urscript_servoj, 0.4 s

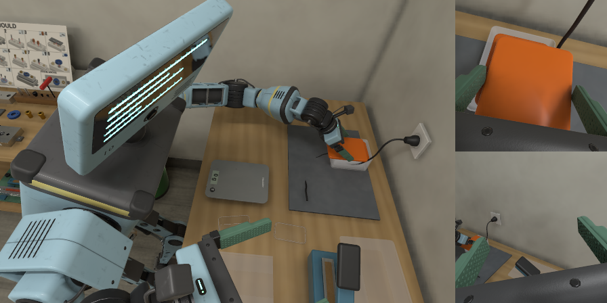R joints 51 100 22 132 -91 35 23, 442 -281 510, 87 48 -7, 48 -84 23, 110. L joints 90 40 -53 81 -139 63 33, 738 311 106, 72 -1 -69, -2 -100 0, 107. Torso joints 379. Base. Camera 384 -406 854, -7 65 -76, 99 11 0
servoj([0.8976, 1.7465, 0.3758, 2.3038, -1.5818, 0.6089, 0.3929]) # right
rq_move(0) # right
servoj([1.5765, 0.6937, -0.9250, 1.4112, -2.4218, 1.0983, 0.5821]) # left
rq_move(8) # left
set_torso([0.379])
set_base([0.000, 0.000, 0.0000])

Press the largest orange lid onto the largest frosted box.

servoj([0.8973, 1.7487, 0.3770, 2.3026, -1.5796, 0.6077, 0.3923]) # right
servoj([1.5985, 0.6978, -0.9499, 1.3731, -2.3995, 1.0681, 0.5668]) # left
rq_move(33) # left
set_base([0.000, 0.000, -0.0001])
